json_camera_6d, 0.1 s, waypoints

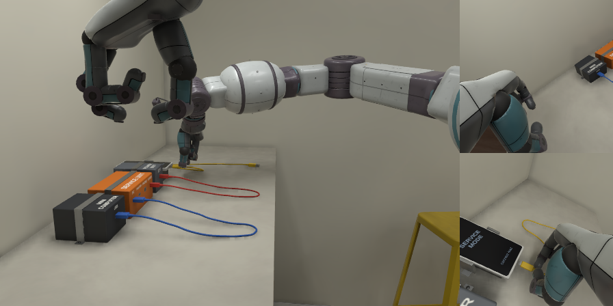R -139 46 1165, -16 98 13, 14 -11 98, 0, tips 24 47 134, 28 65 136, 9 55 79. L -106 -34 436, -1 98 22, 99 4 -16, 16, tips 24 -32 133, 25 -84 135, 9 -54 93. Base. Camera 337, 0 -98 -22
{"right": {"position": [-0.139, 0.046, 1.165], "rotation": [-0.977, -0.177, 0.120, 0.141, -0.112, 0.984], "gripper": 0.000, "thumb": [0.024, 0.047, 0.134], "index": [0.028, 0.065, 0.136], "middle": [0.009, 0.055, 0.079]}, "left": {"position": [-0.106, -0.034, 0.436], "rotation": [0.170, -0.217, 0.961, 0.985, 0.044, -0.165], "gripper": 0.016, "thumb": [0.024, -0.032, 0.133], "index": [0.025, -0.084, 0.135], "middle": [0.009, -0.054, 0.093]}, "base": [0.000, 0.000, 0.000]}

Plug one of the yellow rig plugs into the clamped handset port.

{"right": {"position": [-0.142, 0.046, 1.166], "rotation": [-0.977, -0.172, 0.129, 0.151, -0.123, 0.981], "gripper": 0.000, "thumb": [0.025, 0.054, 0.130], "index": [0.029, 0.058, 0.132], "middle": [0.009, 0.055, 0.079]}, "left": {"position": [-0.106, -0.033, 0.436], "rotation": [0.162, -0.215, 0.963, 0.987, 0.041, -0.157], "gripper": 0.017, "thumb": [0.025, -0.032, 0.133], "index": [0.025, -0.084, 0.136], "middle": [0.009, -0.054, 0.093]}, "base": [0.000, 0.000, -0.001]}
